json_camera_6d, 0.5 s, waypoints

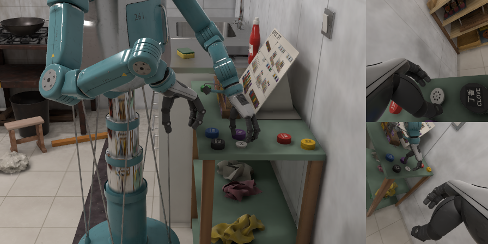R -6 8 1109, -2 91 41, 86 -20 47, 54, tips 15 12 124, 21 81 126, 4 81 125. L 195 43 1447, -1 91 41, -65 -32 69, 54, tips 15 -12 125, 22 -82 126, 4 -82 125. Base. Camera 680, 1 -91 -41
{"right": {"position": [-0.006, 0.008, 1.109], "rotation": [-0.508, -0.365, 0.780, 0.861, -0.197, 0.469], "gripper": 0.054, "thumb": [0.015, 0.012, 0.124], "index": [0.021, 0.081, 0.126], "middle": [0.004, 0.081, 0.125]}, "left": {"position": [0.195, 0.043, 1.447], "rotation": [-0.763, 0.257, -0.593, -0.646, -0.323, 0.691], "gripper": 0.054, "thumb": [0.015, -0.012, 0.125], "index": [0.022, -0.082, 0.126], "middle": [0.004, -0.082, 0.125]}, "base": [0.000, 0.000, 0.000]}

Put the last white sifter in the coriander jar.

{"right": {"position": [-0.006, 0.008, 1.109], "rotation": [-0.508, -0.365, 0.780, 0.861, -0.197, 0.469], "gripper": 0.054, "thumb": [0.015, 0.013, 0.124], "index": [0.021, 0.081, 0.126], "middle": [0.004, 0.081, 0.125]}, "left": {"position": [0.195, 0.070, 1.459], "rotation": [-0.763, 0.257, -0.594, -0.647, -0.322, 0.691], "gripper": 0.038, "thumb": [0.015, -0.021, 0.125], "index": [0.021, -0.072, 0.126], "middle": [0.004, -0.073, 0.125]}, "base": [0.000, 0.000, 0.000]}
